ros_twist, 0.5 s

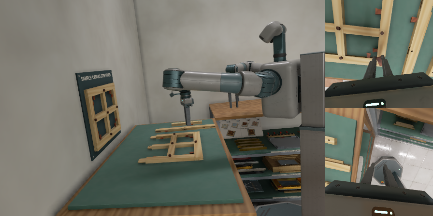R 411 -148 974, 1 0 -100, -76 -65 -1, 33. L 535 246 939, 0 1 -100, 76 -65 0, 19. Base. Camera -345 1412 1314, 67 -72 -17, -74 -66 -12

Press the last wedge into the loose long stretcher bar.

right_twist: {linear: {x: 0.000, y: 0.000, z: 0.000}, angular: {x: 0.00, y: 0.00, z: 0.00}}
right_gripper: {position: 0.033}
left_twist: {linear: {x: -0.029, y: -0.189, z: -0.061}, angular: {x: 0.00, y: 0.00, z: 1.61}}
left_gripper: {position: 0.000}
cmd_vel: {linear: {x: 0.000, y: 0.000}, angular: {z: 0.000}}
